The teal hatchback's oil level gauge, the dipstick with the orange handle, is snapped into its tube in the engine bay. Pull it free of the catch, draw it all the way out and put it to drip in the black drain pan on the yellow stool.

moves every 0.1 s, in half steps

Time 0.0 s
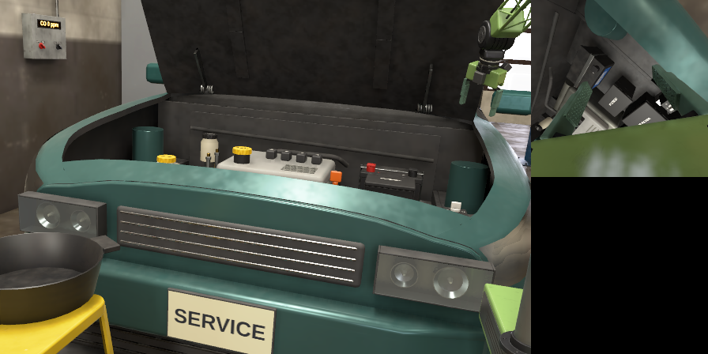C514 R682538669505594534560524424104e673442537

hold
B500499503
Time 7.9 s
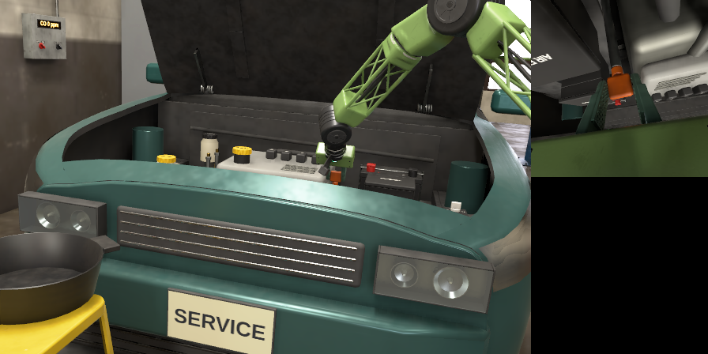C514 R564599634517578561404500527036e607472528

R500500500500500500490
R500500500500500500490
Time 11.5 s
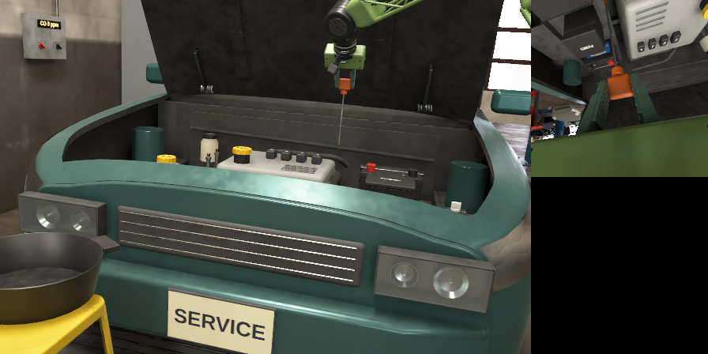C514 R562526633516578561404500526034e622447508

B506504536
B507505549
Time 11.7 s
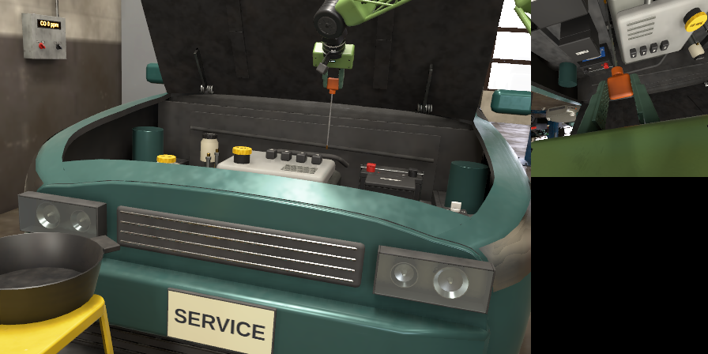C514 R550526626513578561402500521034e616447504

B509505559
B510506566
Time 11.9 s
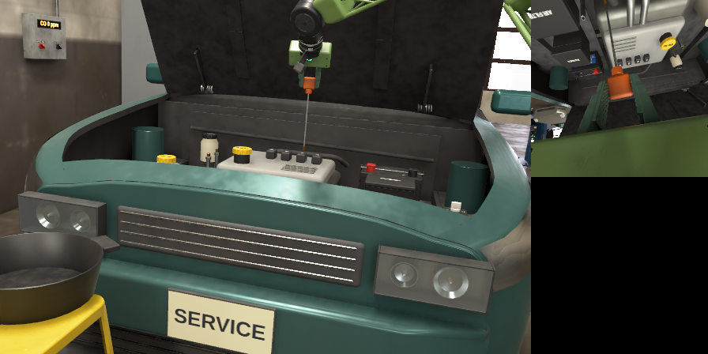C514 R529526612508578562401500513034e606447497

B511506570
B512505571
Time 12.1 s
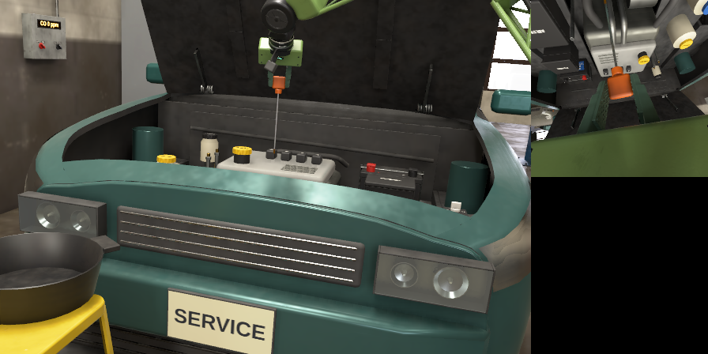C514 R512526599503578563400500505034e595447488

B512505568
B511504563
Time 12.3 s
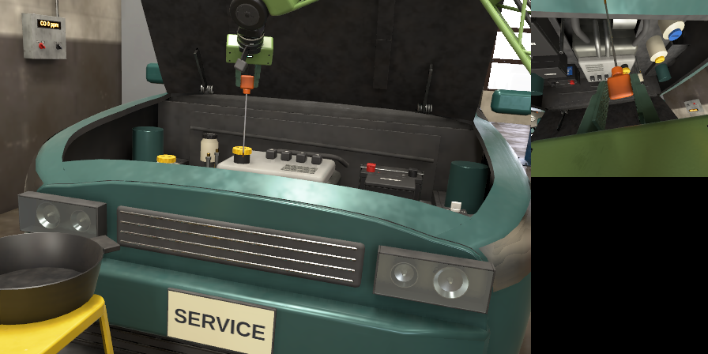C514 R485526574495578563400500491034e585447478

B509502554
B507501542
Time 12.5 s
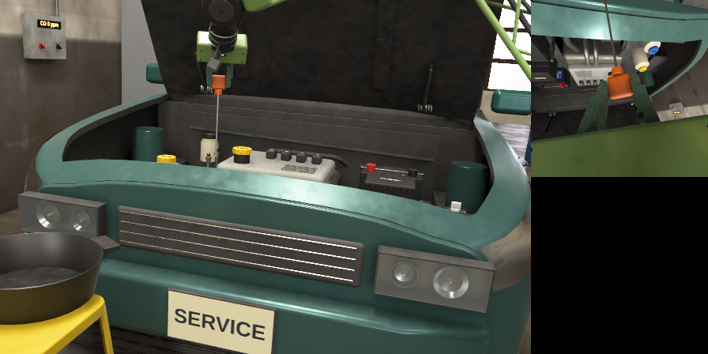C514 R470526556489578562401500483034e578447469

B504501528
B502501514
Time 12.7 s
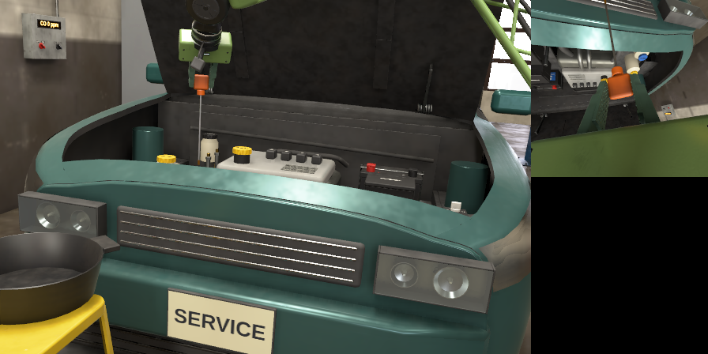C514 R463526546486578562402500478034e575447464

hold
hold
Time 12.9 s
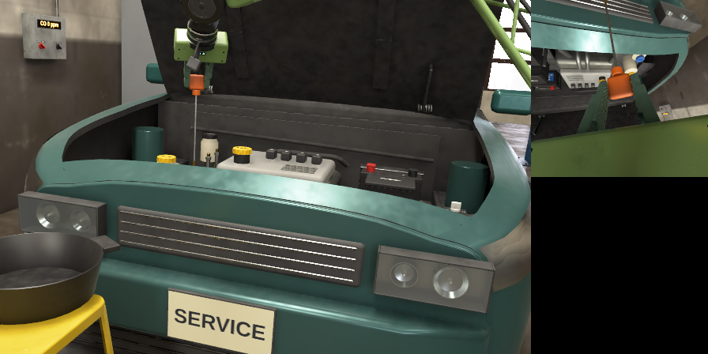C514 R462526544486578561403500477034e574447463

hold
hold
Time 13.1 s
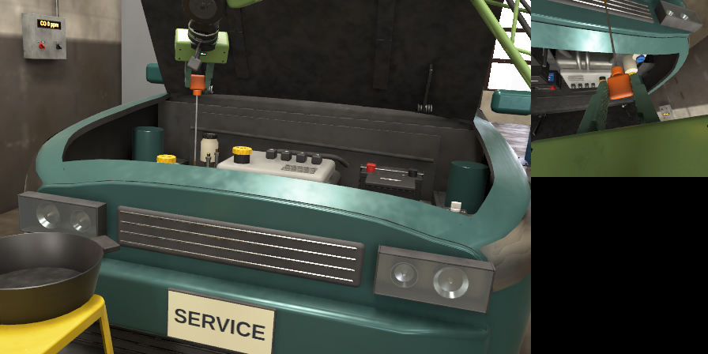C514 R462526544486578561403500477034e575447463

R477508485498502504500
R453518469496506511500
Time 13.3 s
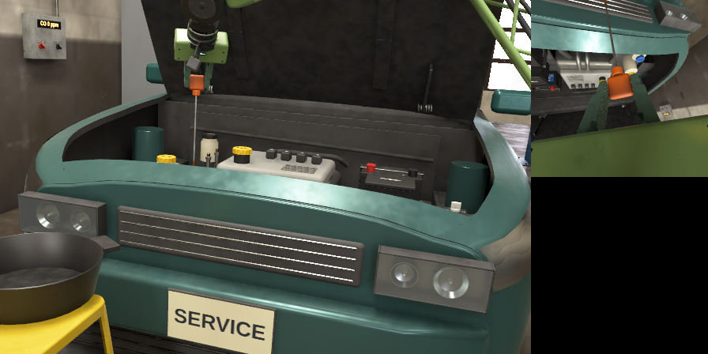C514 R460526543485578561402498478034e573448463

R429530453489514525500
R418532446482524541500
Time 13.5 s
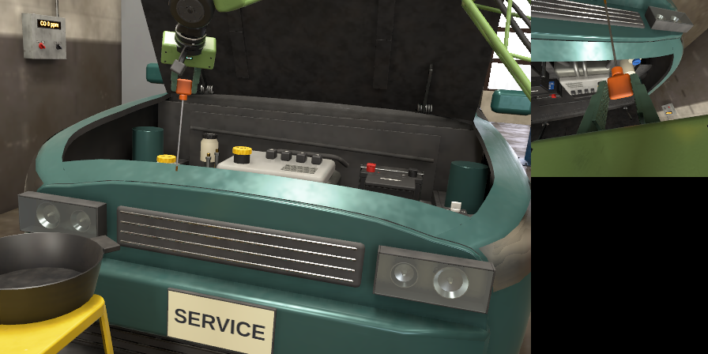C514 R453530538482579559402490483034e569451462

R414536442474530550500
R415538443469532550500
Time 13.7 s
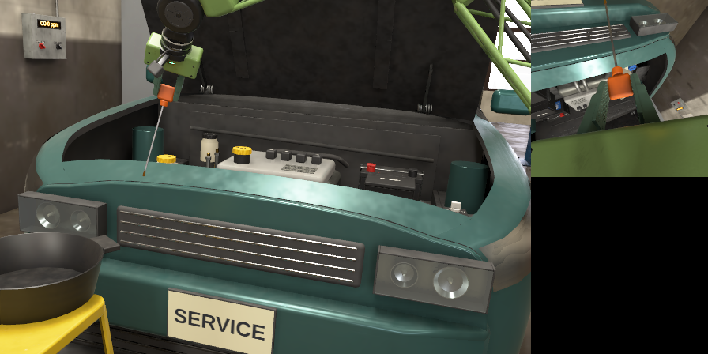C514 R443533532474580554404471496034e566453460

R418542446463534547500
R420544445459534545500
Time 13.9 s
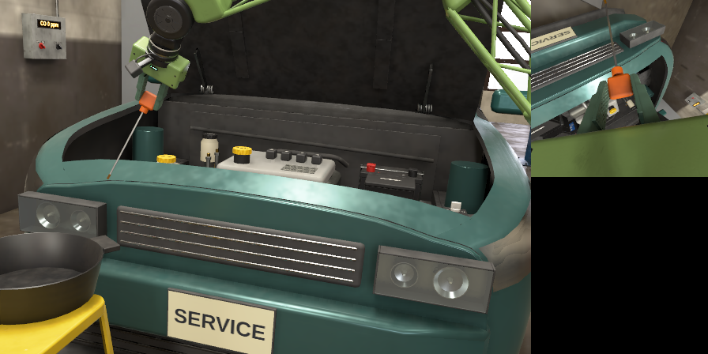C514 R435538526466581548411455514034e562457460

R422550445457534542500
R425552445456536537500
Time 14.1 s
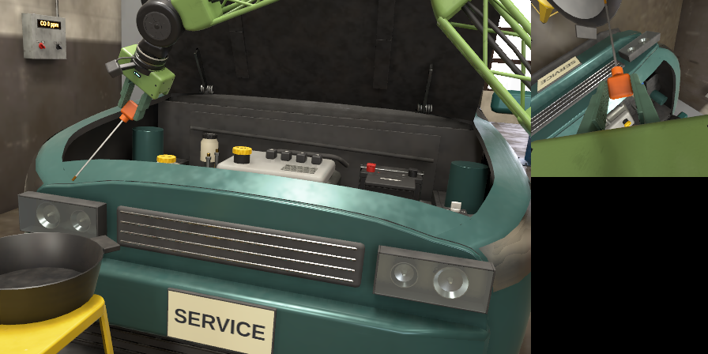C514 R426543520459582540422446532034e558460460

R428560446452538533500
R431562449449538527500
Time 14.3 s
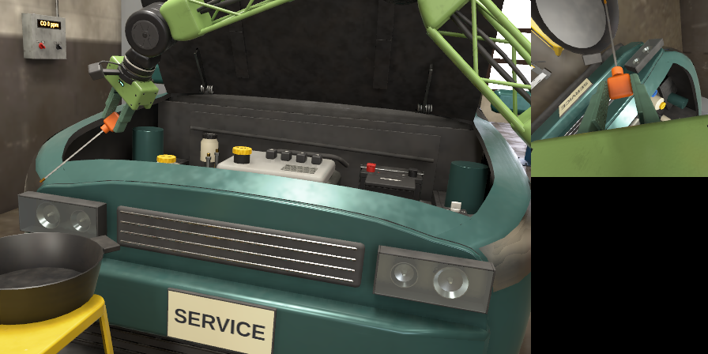C514 R418550514454583531435445553034e553465460

R437568454448538523500
R440576454447540518500
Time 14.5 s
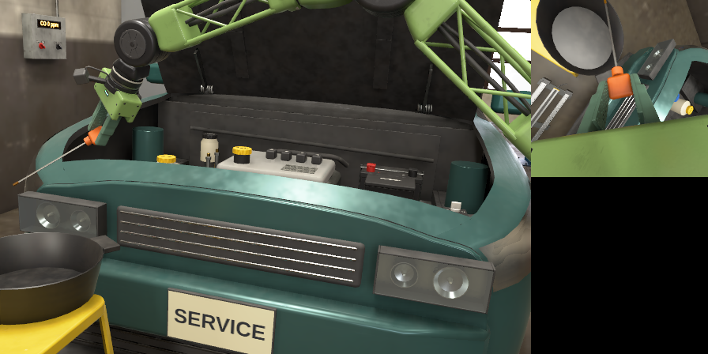C514 R411557508451585522449452571034e548471462

R448582457445542512500
R454588461445540507500
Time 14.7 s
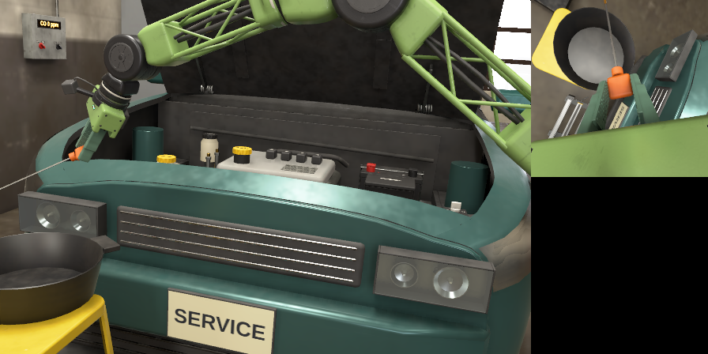C514 R405566504450586512463466587034e542478463

R462596467447540503500
R470602473455538499500
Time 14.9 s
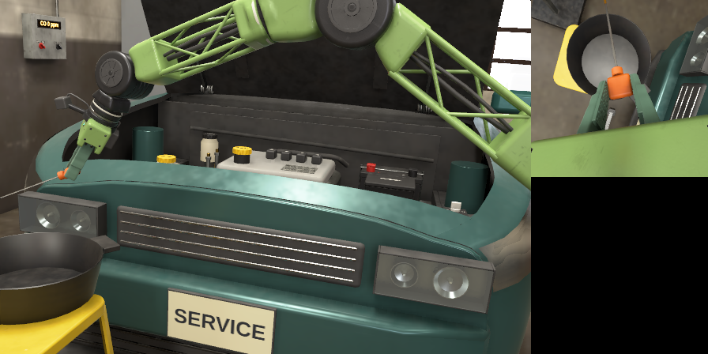C514 R402573501450587505474479594034e537486465

R479598481469526497500
R488586489483512499509
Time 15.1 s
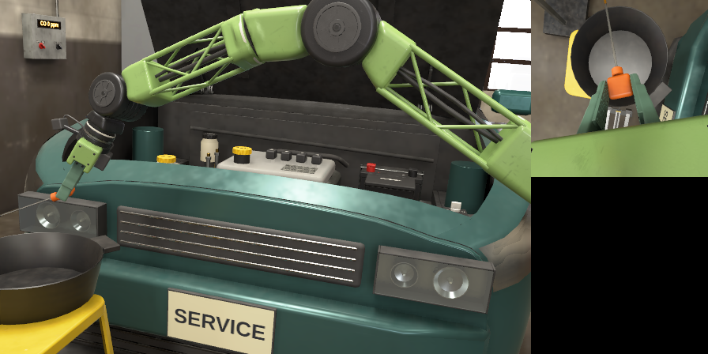C514 R398587497452587497488497599034e533493467

R495562497
R499542498
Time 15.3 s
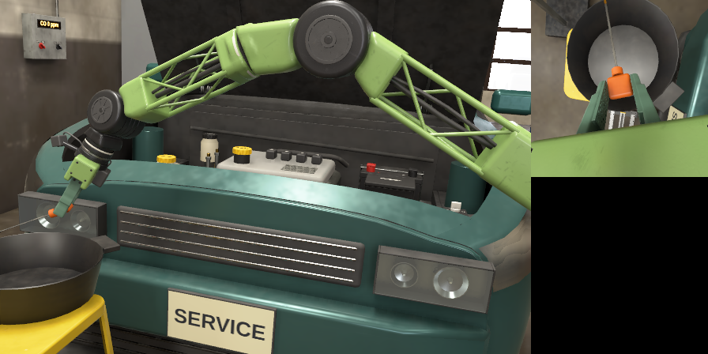C514 R397595497452587495490500600035e531497467

R500518500500500500500
R500506500
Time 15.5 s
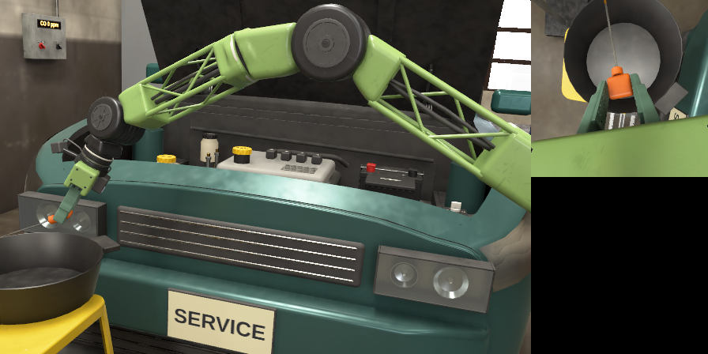C514 R397597497451587495490500600035e530498468

hold
hold
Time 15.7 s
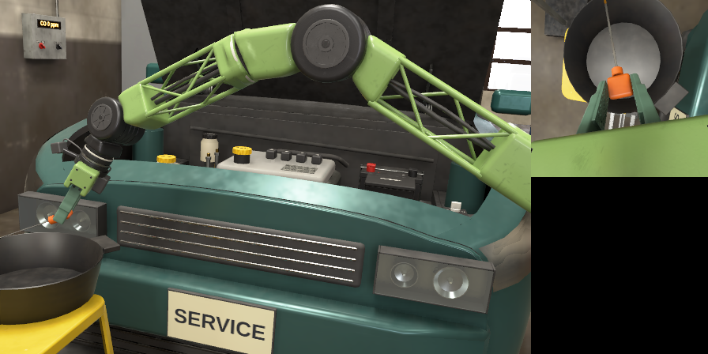C514 R397597497452587495490500600035e530498468

R501524502
R503552500
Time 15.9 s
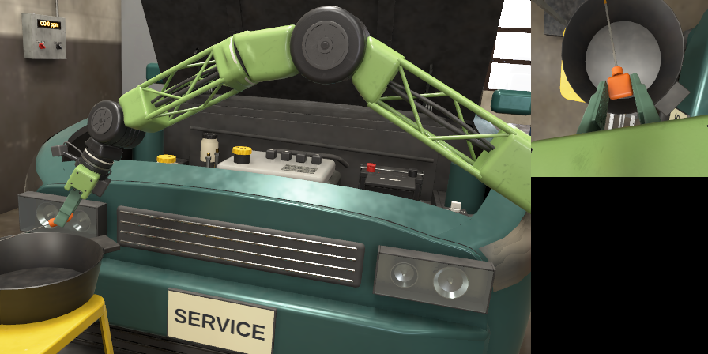C514 R398601497452587495490500599035e530498468

R503578500
R500584500500502500500
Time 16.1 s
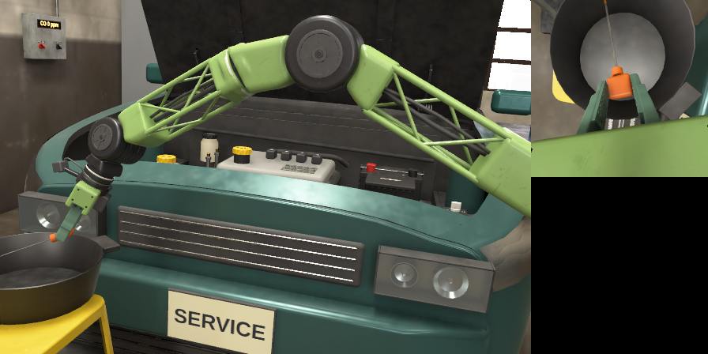C514 R398610497452587495490500600035e528502468

R500586500
R503582500500500497500
